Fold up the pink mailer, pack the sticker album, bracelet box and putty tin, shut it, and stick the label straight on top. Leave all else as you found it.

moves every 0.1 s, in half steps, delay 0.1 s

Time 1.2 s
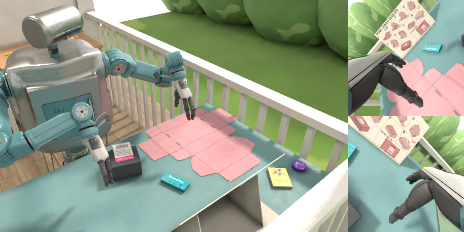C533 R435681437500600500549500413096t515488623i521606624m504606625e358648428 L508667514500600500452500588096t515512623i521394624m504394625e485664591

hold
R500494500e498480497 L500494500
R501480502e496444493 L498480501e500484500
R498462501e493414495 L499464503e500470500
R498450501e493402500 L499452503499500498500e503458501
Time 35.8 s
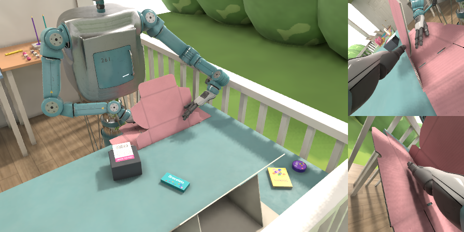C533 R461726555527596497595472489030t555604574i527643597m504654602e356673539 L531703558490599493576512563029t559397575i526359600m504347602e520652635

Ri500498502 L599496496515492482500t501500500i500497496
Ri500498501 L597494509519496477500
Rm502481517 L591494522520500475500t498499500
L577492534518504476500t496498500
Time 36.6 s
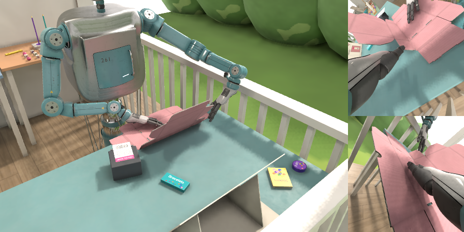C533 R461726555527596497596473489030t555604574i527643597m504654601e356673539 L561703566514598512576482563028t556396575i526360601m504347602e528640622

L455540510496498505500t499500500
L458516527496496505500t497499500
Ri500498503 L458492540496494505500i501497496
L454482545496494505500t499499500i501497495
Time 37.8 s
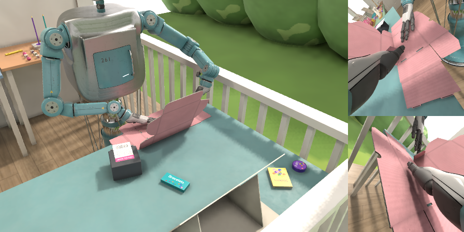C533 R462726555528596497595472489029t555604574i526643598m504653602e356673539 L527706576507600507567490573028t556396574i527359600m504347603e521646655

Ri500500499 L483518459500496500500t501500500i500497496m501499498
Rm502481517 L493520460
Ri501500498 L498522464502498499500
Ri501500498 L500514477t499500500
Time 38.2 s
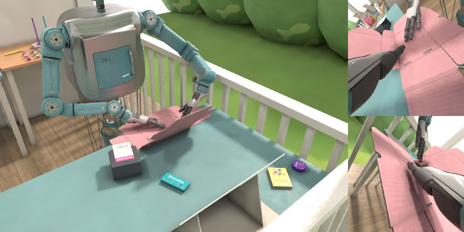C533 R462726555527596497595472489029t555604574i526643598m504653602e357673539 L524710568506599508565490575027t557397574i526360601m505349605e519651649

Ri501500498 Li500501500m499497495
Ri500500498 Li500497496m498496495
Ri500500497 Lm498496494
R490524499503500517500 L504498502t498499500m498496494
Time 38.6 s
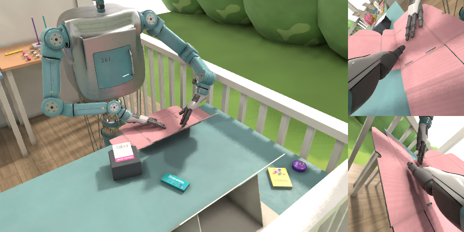C533 R462726555527596497595472489029t555604574i527643598m504653602e356673539 L524711566507599508565489576027t557397574i526361602m505348604e519652646

R491518496507496521500i500498499 L513482523498502501500t500500501m499497494
R491510492515492526500i500500497 L527466542498504501500t501500500m499497494
R492508491519490529500i500499501 L547468554499508503500t501500500m499497493
R494506490519490529500i500501501 L557480560499510503500i500501500m500497495
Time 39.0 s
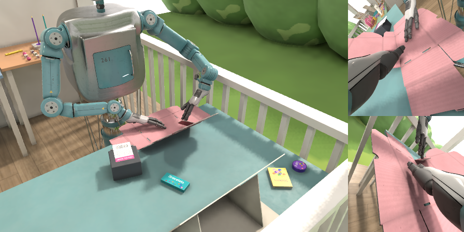C533 R461725554522597503597478491029t555604574i527642595m506654601e358671534 L528706572507600507566490574028t557396574i526359600m504347603e520649650

R496506489519490529500i500500503m499480517e540468438 L536490576499502503500t501500500i501497496m500499498
R496506489519492529500i500499503 L503498593498494504500m501501502
R495508491519492529500i500500501 L470502589495490503500m501502503e495434595
R495512491516492528500 L450506574495488503500e494424586
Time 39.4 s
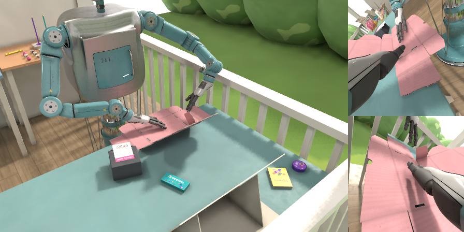C533 R461721552514598516599487496028t555604574i527642598m508651605e362665523 L532704590505600505567493574029t557397574i527360601m504345600e522641663

R495514491513492527500m496483514 L440508564496488505500t498500500i500497496m500501501
R494514494513494527500 L442508556497488506500i500501500
R494514494510494526500m495484513 L443510549497488506500i500497496e485452543
R494514494510494526500m494485513 L442510544496490505500e462488550
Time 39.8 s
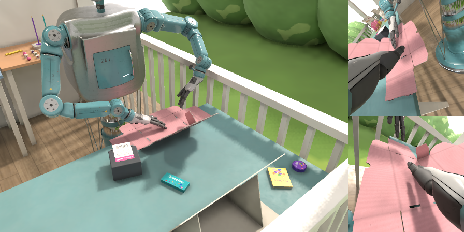C533 R461719551507597525600493500027t555604574i527643597m509649606e366661517 L520705603502600501560498580027t555396574i526361602m504347602e520624679

R494514494512494525500 L436514548494488506500e433514564
R494510494514492529500m493487511 L416522555492486507500t500499500
R495508491516490532500m492488510 L399532549489486509500i500501500
R496506489518488531500m492489510 L391540535484486509500i500497497
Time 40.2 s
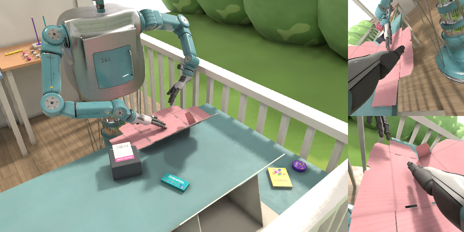C533 R461717550499595533600500505027t555604574i527643597m509649607e369657513 L503708613498600496552505586028t556396574i526359600m504347602e508625692

R494508490518488531500m491490509 L391546519484488509500
R495506491517490530500m490491508 L398548507484490509500t501501500
R496504493517490530500m490492507 L415554496486494508500i500500499
R496504493517490530500m489493507 L438564485492496507500t500500501i500500499
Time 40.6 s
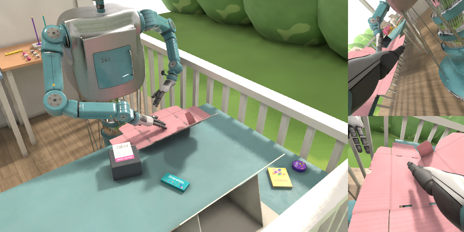C533 R461715548487589543599509513027t555604574i527643597m509649606e375653510 L480718616493598483543518588029t556396574i526357598m504347602e488632700

R496502493519490529500m488493506 L459564480i500500499
R496502493519488529500m488494506 L475552480i501497496
R496502493514490524500m487494505 L494532481500500500500
R495508499506494519500m486495504 L518510476
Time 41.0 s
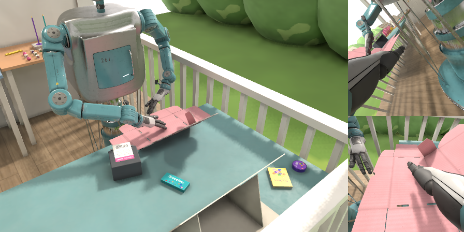C533 R461712546474581552596517521028t555604574i527643597m507651605e380652510 L472730612491598481542521588028t556396575i526360601m504347602e480643696

L533494474502500499500
Rm487495504 L536486475i500497496
Rm487495504 L529476479502500499500m500500501
Rm488495505 L522460485503500498500
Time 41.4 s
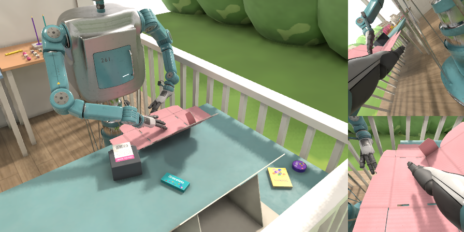C533 R461711546472580553596518523029t555604574i527643597m503653602e382651510 L478729607492598482542520588027t555396575i527360601m506348603e483646693

L515450489508498498500m497498498
Rm491493507 L510446490508498498500m497496494
Rm492493507 L512446484507498496500m496494493
R492514502 L515448478510500497500m496495494
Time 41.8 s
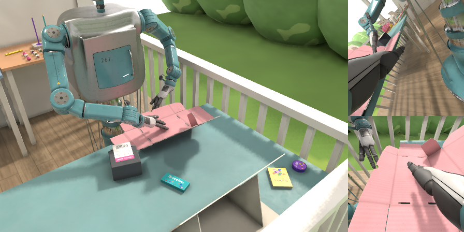C533 R461711546472580553596518523031t555604574i527643597m502656599e382651510 L480719606494599487543514589027t555396575i526360601m506350605e487642694

Rm493492508 L520452470513498495500m496497496
L524456466513498495500m496498496e512524477
Rm495490511 L528462461512498493500m496496495
Rm495488512 L532472459512498493500
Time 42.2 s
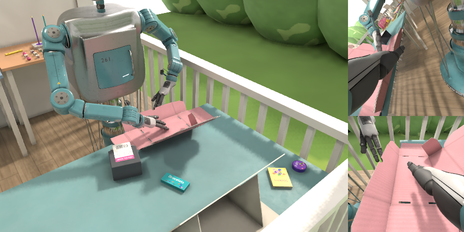C533 R461712546472580553596518523031t555604574i527643597m501657597e382651510 L485710600498600497544504590027t555396575i526359601m506350606e490644692

Rm496488513 L533484458510498494500m495495493
Rm497487513 L530496460508496498500m493495493
Rm497487513 L526506465506496499500m492495493
Rm498486514 L523512471505496497500m492496493
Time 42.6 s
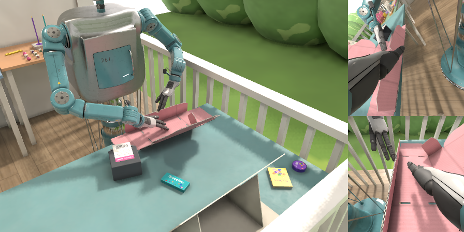C533 R461712546472580553596519522031t555604574i527643597m501656598e383651510 L491707593502600504544496590028t555396575i526359601m508347603e496650683

Rm499487514 L518512478505496497500m492496493
Rm499487514 L509508488m491498494
Rm499486514 Lm491497493
Rm499485515 Lm492497492
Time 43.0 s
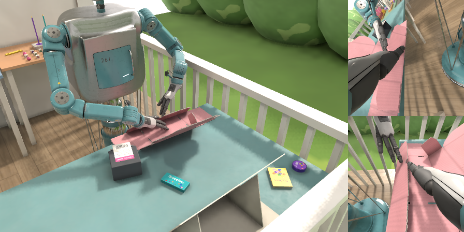C533 R461712546472580553596519522031t555604574i527643597m502656599e383651510 L493709589503600506544493590029t555396575i526359601m504345599e498654677

Rm499484516 Lm493498494
L503500510497500502500m495499497
Rm498484515 L504496535490508506500i500501500m496500499
L508500558488512507500i500497496m497501502e501444557
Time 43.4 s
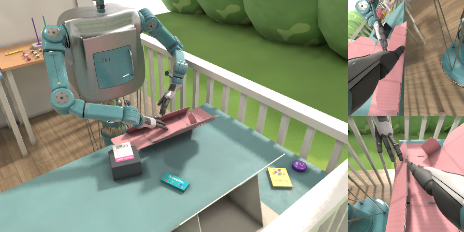C533 R461712546472580553596519522030t555604574i527643597m505654601e383651510 L493709591502600503545496589030t555396575i526359601m501342593e498653679

L510510570490510506500m498502503
Rm497485514 L522514575497510502500m499502504
L549502573507516496500m499502504
L571496561516522491500m504502505
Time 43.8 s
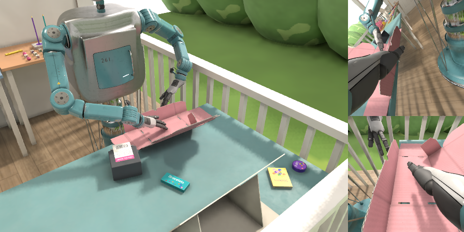C533 R461711546472580553596519522029t555604574i527643597m506652603e383651510 L497710606499600498553502585029t555396575i526359601m499344596e499640690

Rm496487512 L581498541516524488500m505502504
Rm495487512 L585506523516524488500i500501500m504502504
L588512505515524489500i501497496
Rm495488512 L584508489512520493500
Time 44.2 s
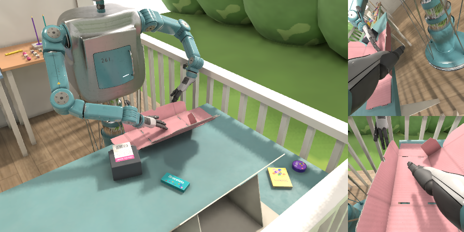C533 R461711546472580553596519522029t555604574i527643597m506652603e383651510 L515710614508599508567488573028t555396575i526361602m504346601e509631688

Rm494488512 L568498475509510500500
Rm494488511 L547488462511500507500
Rm494487512 L524482449513492515500i500501500
Rm494487512 L506480441516488521500i500497496
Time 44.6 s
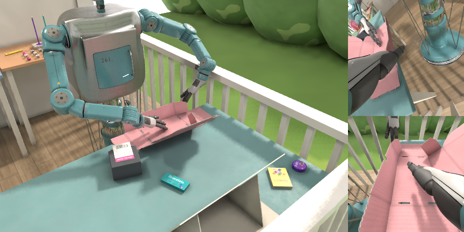C533 R461711546472580553596518522029t555604574i527643597m506652604e382651510 L528709608506599516572484568028t555396575i527359601m505347602e518634677

Rm494488510 L488482442517486522500
Rm493489510 L476486449519486521500
L471488461523486519500m498498498
Rm493489510 L470490471524488518500m499498497
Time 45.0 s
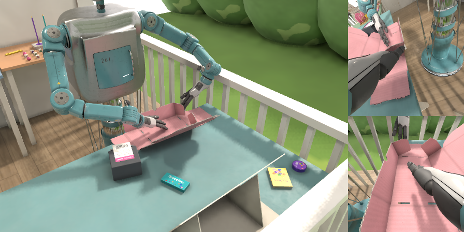C533 R461711546472580553596518522029t555604574i527643597m505652603e382651510 L524706597488595530567486572027t555396575i526359600m505348604e520643663

Rm493489510 L469490478526490517500i500501500m499498497
Rm493489509 L470492485526490517500i500497496m500498497
Rm493490509 L469492490528488516500m500498498
L467494494527490515500
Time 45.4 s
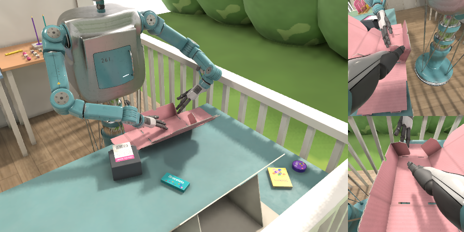C533 R461711546472580553596518522029t555604574i527643597m505652603e382651510 L517703594473585546564480574028t555396575i526361602m504346601e521648653

Rm493489510 L467496498523492512500i501496494m501501501
L469500502518492511500i501496494
L469502506516494507500i502496494
Rm492489510 L465506511513496506500i502496494
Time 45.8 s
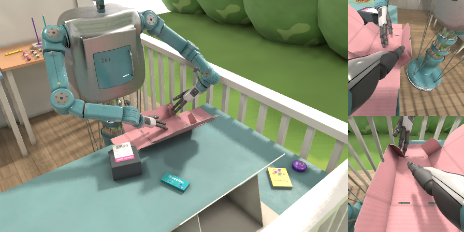C533 R461711546472580553596518522029t555604574i527643597m505653602e382651510 L509702594463574556561473575028t555396575i526359600m504347601e520650649

L463508512510496506500i502497494
L471508510506498503500i501497494
Rm492489511 L487504505i500501498m500501502
Li500499498
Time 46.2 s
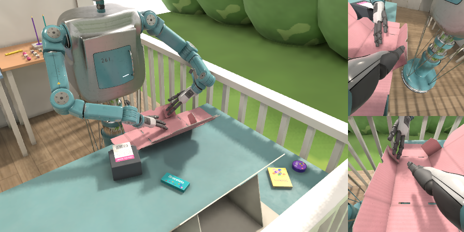C533 R461711546472580553596518523029t555604574i527643597m504653602e382651510 L502703597460569560560470574029t555396575i527357598m504347601e518652651

Rm493490510 Lm500501501
Li500499499
hold
L512498500496502498500
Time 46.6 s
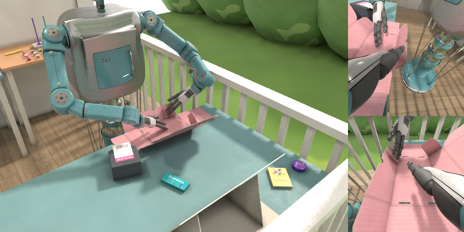C533 R461711546472580553596518523029t555604574i527643597m504653603e382651510 L502703597460569560560470574029t555396575i527356596m504347602e518652651

Rm492490509 L536490498484506493500m501501501
L552486498471510486500
L556490505466514480500m500501502
Rm492491508 L553500511462516478500m500499500
